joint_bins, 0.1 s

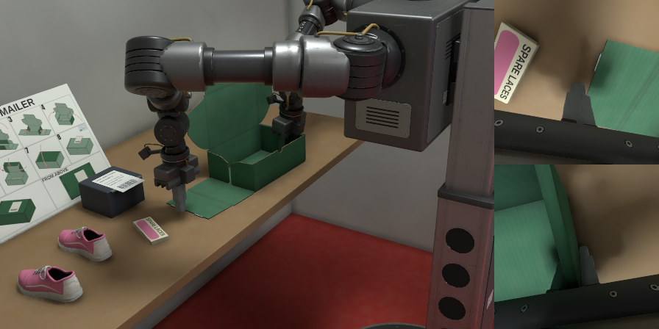R joints 92 13 -121 111 -64 -21 10, 468 -127 18, 21 -3 -98, -6 -100 2, 11. L joints 96 36 -125 100 -58 -1 -29, 505 301 26, 0 0 -100, -3 -100 0, 0. Torso joints 713. Base. Camera -397 1262 730, 53 -74 -42, -82 -57 -5

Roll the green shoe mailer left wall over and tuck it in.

128 128 128 128 128 128 128 26 128 128 128 128 128 128 127 0 128 128 128 128
